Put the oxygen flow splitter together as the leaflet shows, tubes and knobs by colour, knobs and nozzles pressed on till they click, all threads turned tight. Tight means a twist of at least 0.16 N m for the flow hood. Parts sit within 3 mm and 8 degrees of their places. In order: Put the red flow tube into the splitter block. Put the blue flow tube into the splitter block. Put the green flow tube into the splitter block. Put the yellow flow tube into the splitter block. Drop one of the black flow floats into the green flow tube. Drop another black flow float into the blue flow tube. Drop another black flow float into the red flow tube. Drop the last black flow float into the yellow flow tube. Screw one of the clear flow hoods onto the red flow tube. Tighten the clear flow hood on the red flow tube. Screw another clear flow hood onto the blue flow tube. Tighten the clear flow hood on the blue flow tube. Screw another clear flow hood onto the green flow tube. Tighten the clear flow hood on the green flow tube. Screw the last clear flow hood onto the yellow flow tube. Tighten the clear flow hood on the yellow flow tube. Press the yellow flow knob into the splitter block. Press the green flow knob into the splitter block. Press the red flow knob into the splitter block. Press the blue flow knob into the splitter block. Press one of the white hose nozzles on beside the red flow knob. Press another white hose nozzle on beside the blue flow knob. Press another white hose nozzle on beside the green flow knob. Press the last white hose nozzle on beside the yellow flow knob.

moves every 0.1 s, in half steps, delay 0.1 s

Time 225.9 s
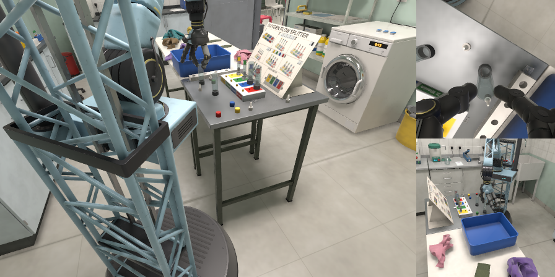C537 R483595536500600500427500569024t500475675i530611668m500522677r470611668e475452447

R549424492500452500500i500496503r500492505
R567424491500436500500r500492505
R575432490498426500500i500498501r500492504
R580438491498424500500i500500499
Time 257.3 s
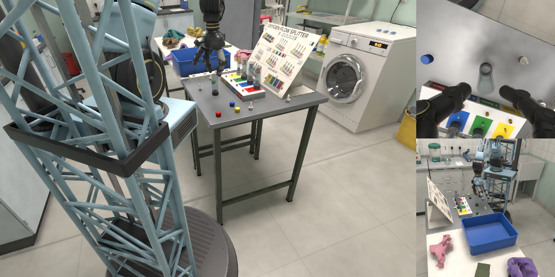C537 R501597504500600499440501580041t500466676i530624657m500531678r470624657e475442431

R500510500t500501500m500499500
Rt500504499i500498502m500494498r500498502
Rt500501500i500501500m500499500r500501500
R500500500t500504500m500496500
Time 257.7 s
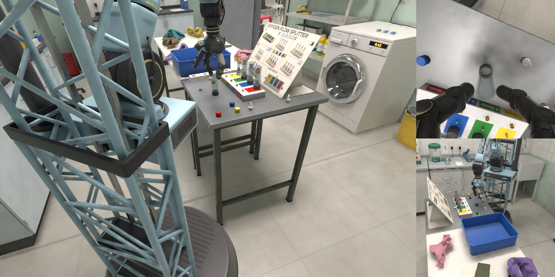C537 R501599504500600499440501580029t500471675i530624657m500524677r470624658e475443432

Rm500498501
Rt500504501m500497501
Rt500503499i500498502m500495498r500499500
R500492500500498500500t500508497i500494505m500486495r500496503
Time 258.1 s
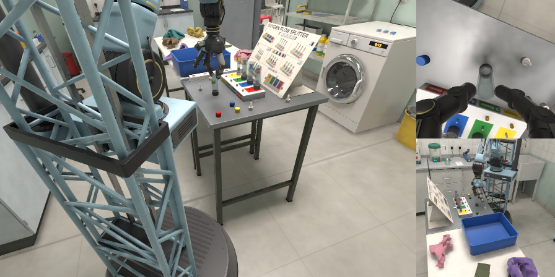C537 R501599504500600499440501580026t500474676i530625657m500523678r470622659e475443432

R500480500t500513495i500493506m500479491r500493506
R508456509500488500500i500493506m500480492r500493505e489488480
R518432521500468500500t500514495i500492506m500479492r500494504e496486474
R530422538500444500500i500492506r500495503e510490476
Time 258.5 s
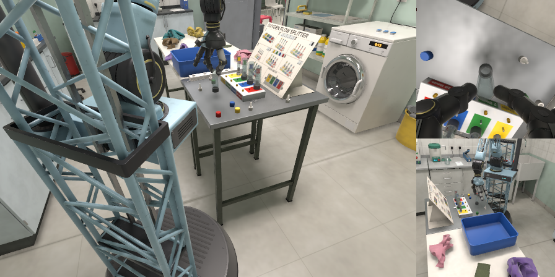C537 R503589507501600500428501570024t500475675i530615665m500522677r470608670e474441428

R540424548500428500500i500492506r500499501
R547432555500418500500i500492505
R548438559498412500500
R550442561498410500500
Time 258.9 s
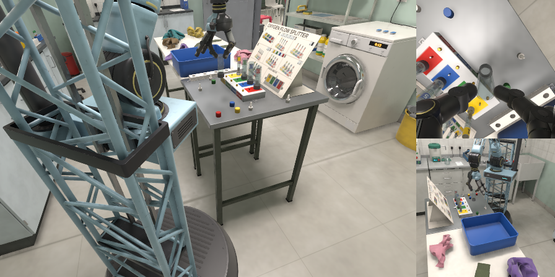C537 R513575518500600499402501518002t500483672i530606671m500508672r470608670e480442426

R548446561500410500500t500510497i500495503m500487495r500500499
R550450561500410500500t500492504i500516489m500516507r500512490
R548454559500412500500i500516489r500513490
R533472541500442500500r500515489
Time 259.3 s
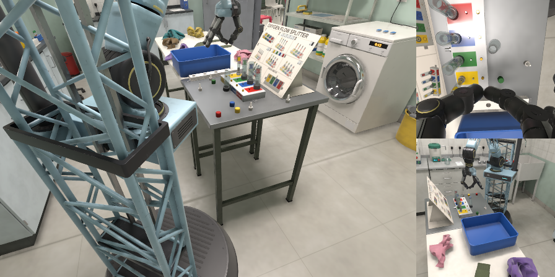C537 R521566529500600499407500463011t500481674i530616664m500516676r470612667e490447429

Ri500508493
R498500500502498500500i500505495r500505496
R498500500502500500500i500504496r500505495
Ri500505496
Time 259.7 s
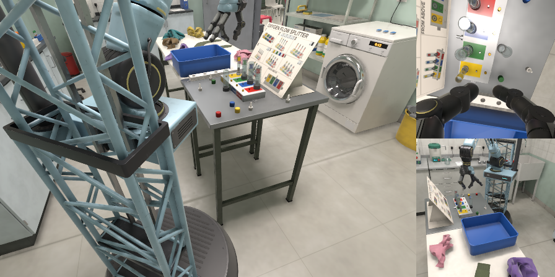C537 R523564531500600500412500453020t500477676i530621661m500521678r470622660e492448430

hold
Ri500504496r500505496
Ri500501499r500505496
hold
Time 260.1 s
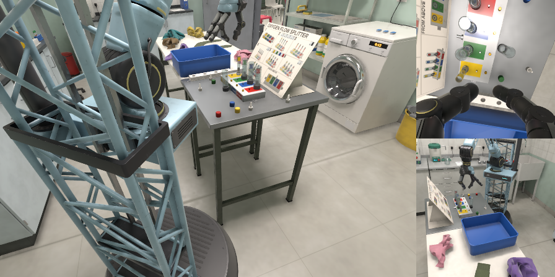C537 R523564531500600500411500454021t500477676i530625657m500521678r470623659e492448430

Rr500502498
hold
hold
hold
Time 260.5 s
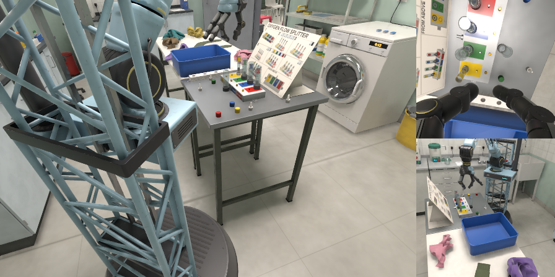C537 R523564531500600500411500454021t500477676i530625657m500521678r470624657e492448430

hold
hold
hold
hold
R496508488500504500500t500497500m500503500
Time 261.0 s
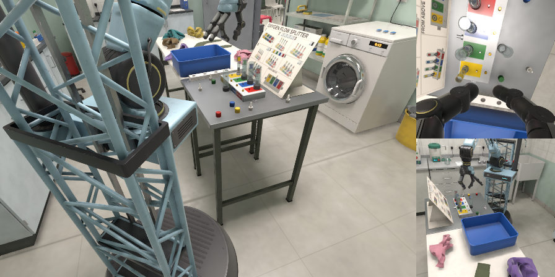C537 R523564531500600500411500454021t500477676i530625657m500521678r470624657e492448430

R488520474500508500500t500493500m500506500
R476542451500516500500t500490500m500509500
R469560436500522500500t500491500m500508500
R469580432500524500500
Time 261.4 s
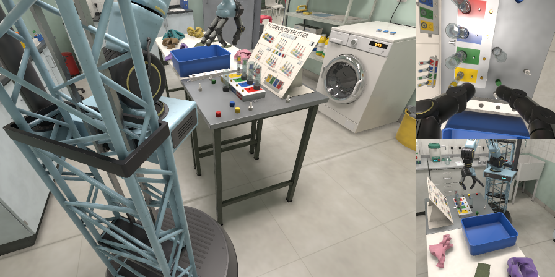C537 R519572522500600500407500463037t500469676i530625657m500529678r470624657e489445427

R475588443500520500500
R482580466500512500500
R492562485
R497536494
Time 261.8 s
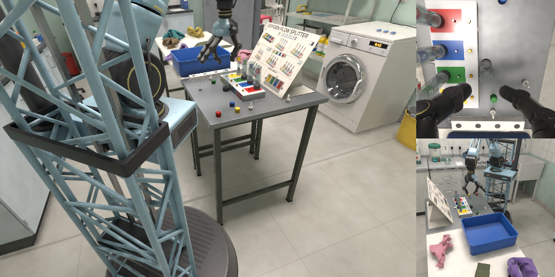C537 R515588515500600500404500472042t500466676i530625657m500531678r470624657e489446428

R500518498
R500504498
hold
hold
hold
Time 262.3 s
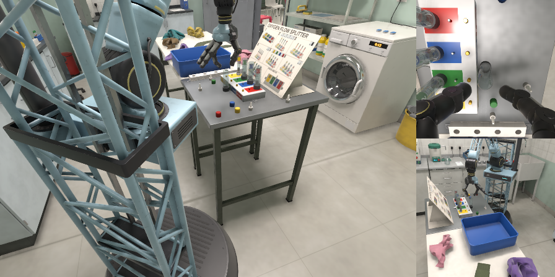C537 R515590514500600500404500472042t500466676i530625657m500531678r470624657e490446429

R500510502
R500520502498500502500
R500532502
R502536500t500502500m500499500
R500532498t500505500m500495500
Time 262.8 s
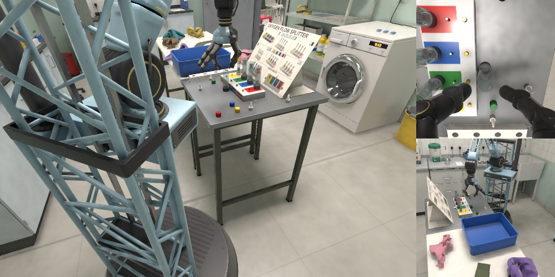C537 R515595514499600499404499472042t500466676i530625657m500531678r470624657e492449432

R500520500t500508500m500492500
R500510500t500501500m500498500
Rt500506499i500497503m500492498r500497503
R500502500t500502500i500499500m500498500r500500499
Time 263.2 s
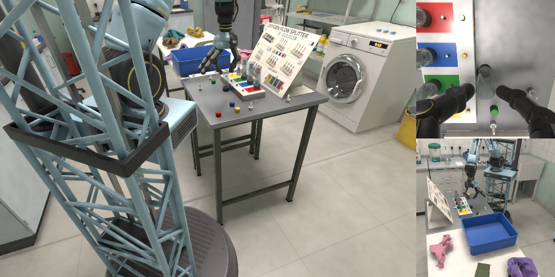C537 R515599514499600499404499472031t500471676i530625657m500526678r470624657e493450434

Rt500505500m500496500
Rt500503499m500496499r500500499
Rt500507498i500499500m500487496r500499501
Rt500512495i500497502m500480492r500497503
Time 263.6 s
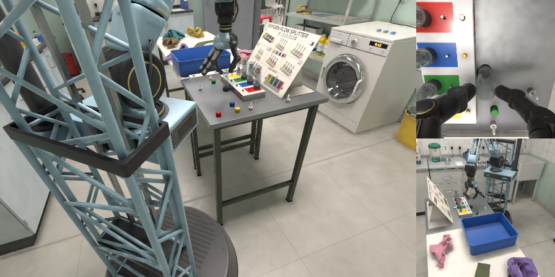C537 R515599514499600499404499472027t500473676i530618662m500524677r470619662e493450434

R500492500t500513495i500495504m500480492r500494505
R500478500t500514495i500496503m500479492r500493505
R503452506502496500500i500497502r500493505
R508424513500490500500t500513496i500498501r500495504
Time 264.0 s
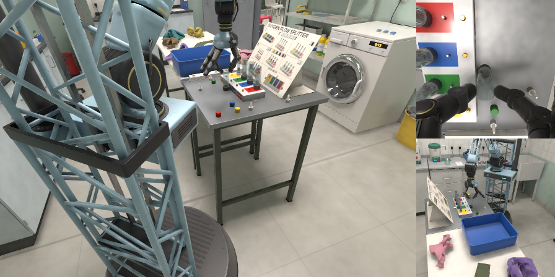C537 R515596514499600499404499472025t500474675i530610669m500523677r470613667e492449431

R516404526500478500500i500499500r500494504
R526400538500464500500
R535408553500452500500i500503498r500499501
R540416562500444500500
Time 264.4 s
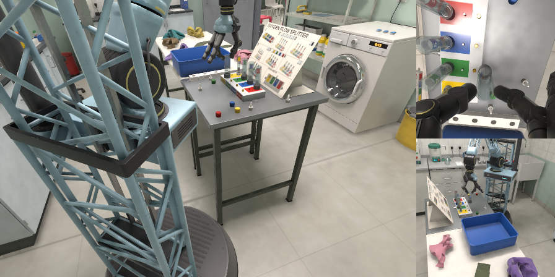C537 R520575522500600500413500450025t500474675i530603673m500522677r470603673e492446427

R544424570500438500500
R547430576500434500500
R546444572500438500500
R540466560500448500500
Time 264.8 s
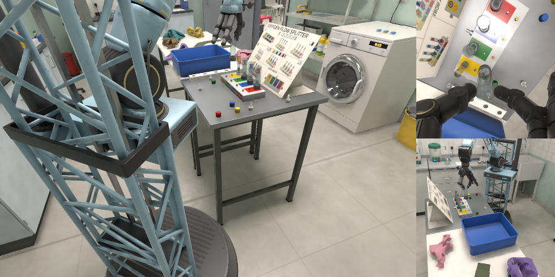C537 R528562535499600499439499421025t500474675i530604673m500522677r470606671e500452432

R533482551500454500500
R528494546502460500500e544542523
R520514533502472500500e551542512
R513530516502484498500e545534505
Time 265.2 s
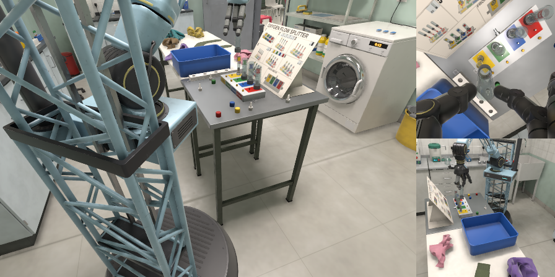C537 R535559545499600499468499405025t500474675i530604673m500522677r470606671e509461437

R505528505
R498516502
hold
hold
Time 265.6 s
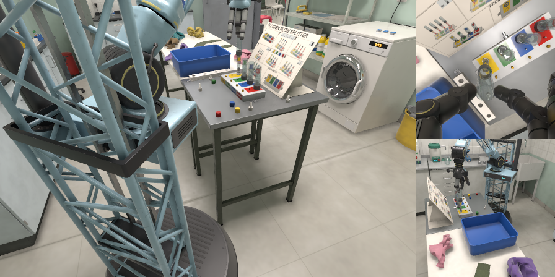C537 R535563546500600500471500404025t500474675i530604673m500522677r470606671e512463437

hold
R500500500
R500502500498500500500
R500508502496500499500
R500516502
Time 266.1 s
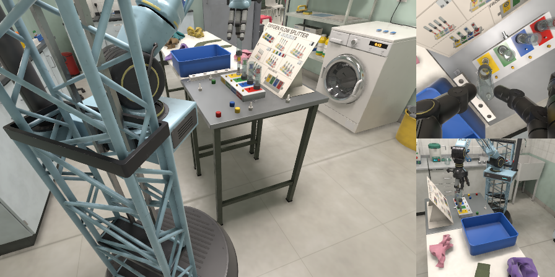C537 R535564546501600498471499404025t500474675i530604673m500522677r470606671e512464438

R500524502
R500536500
R500550500
R498560500
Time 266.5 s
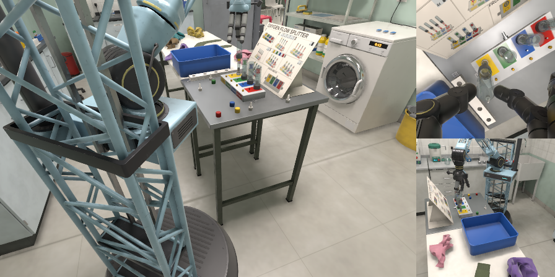C537 R535570546501600498471498404025t500474675i530604673m500522677r470606671e513466440

R500564500
R500556498
R500548498
R498530500
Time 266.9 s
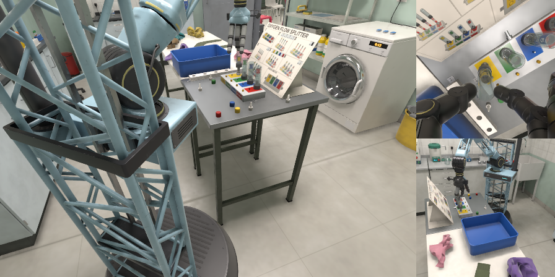C537 R535582546501600498471498404025t500474675i530604673m500522677r470606671e515470442

R500520500
R500508500
hold
hold
